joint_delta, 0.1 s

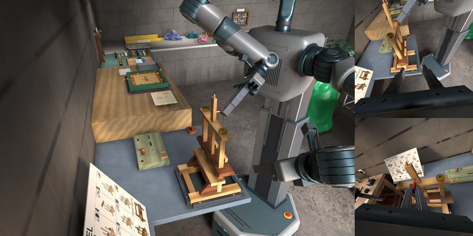R joints 121 -10 -106 131 -117 97 -2, 482 102 339, 83 3 -56, -31 -81 -50, 10. L joints 72 65 -68 89 -49 92 -84, 532 334 267, -27 -70 -66, -94 35 0, 60. Torso joints 790. Base. Camera 1054 622 759, -49 -71 -50, -81 58 -3

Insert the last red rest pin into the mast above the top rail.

R499508494498494496492490 B500500500
